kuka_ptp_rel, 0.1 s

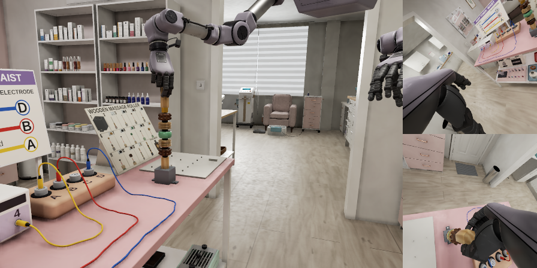R joints 42 5 56 18 -94 -75, 591 -302 1102, -11 -36 -93, 26 89 -38, 26, tips 14 26 124, 22 68 125, 5 67 125, -11 40 61, -27 38 55. L joints -42 14 132 0 -42 0, 292 316 1098, 20 14 -97, -97 19 -17, 96, tips 15 12 123, 26 -105 124, 5 -106 125, -16 -106 122, -40 -102 103. Torso joints 741. Base. Camera 1165 587 1141, -63 -75 -18, -77 64 1

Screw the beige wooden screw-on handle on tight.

R: PTP_REL {A1 -0.94, A2 -0.13, A3 1.14, A4 -2.17, A5 2.05, A6 12.21}
R: GRIP(10.9)
R: SET_ring({ring_x 0.0, ring_y 1.0, ring_z -0.9})
R: SET_little({little_x 0.0, little_y 1.0, little_z -0.8})
L: PTP_REL {A1 0.05, A2 0.02, A3 -0.01, A4 0.01, A5 -0.02, A6 0.01}
